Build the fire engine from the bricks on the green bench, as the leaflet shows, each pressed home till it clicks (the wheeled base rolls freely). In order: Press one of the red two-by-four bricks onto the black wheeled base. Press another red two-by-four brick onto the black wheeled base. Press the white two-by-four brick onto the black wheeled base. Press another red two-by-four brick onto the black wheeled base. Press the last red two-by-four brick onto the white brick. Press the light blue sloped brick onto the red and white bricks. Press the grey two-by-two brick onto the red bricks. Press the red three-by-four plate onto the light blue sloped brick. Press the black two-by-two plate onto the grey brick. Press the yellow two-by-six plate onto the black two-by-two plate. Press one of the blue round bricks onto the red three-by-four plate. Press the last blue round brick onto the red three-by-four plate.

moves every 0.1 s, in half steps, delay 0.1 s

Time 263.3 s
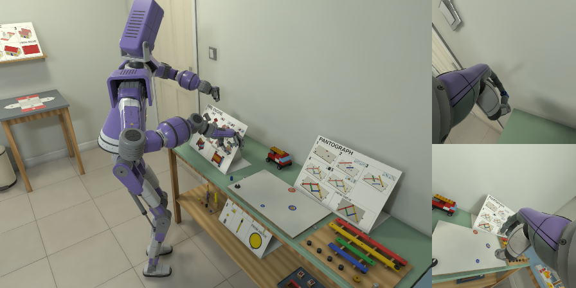C529 R526670551541591495591460514042t515518624i524575625m506576625r490540566e430633496 L508688754531591526485532407004t518467606i518442608m506455563r490458556e420633739

B504493500
B505491500
B507488500
B508485500
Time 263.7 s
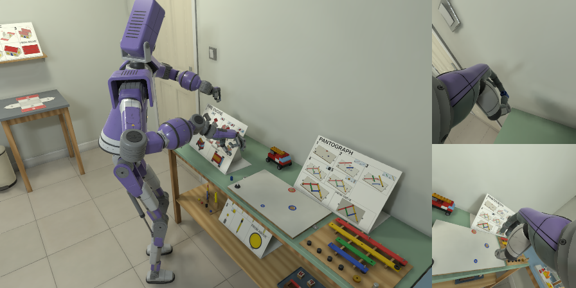C529 R528670548541591495591460514042t515518624i524575625m506576625r490540566e432633494 L510688751531591526485532407004t518467606i518442608m506455563r490458556e421633737

B510483500
B511481500
B513478500
B514476500
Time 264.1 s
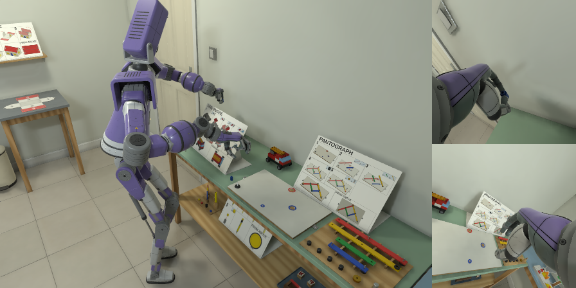C529 R534670540541591495591460514042t515518624i524575625m506576625r490540566e438633485 L516688743531591526485532407004t518467606i518442608m506455563r490458556e428633728

B515473500
B516472501
B517470501
B518468500
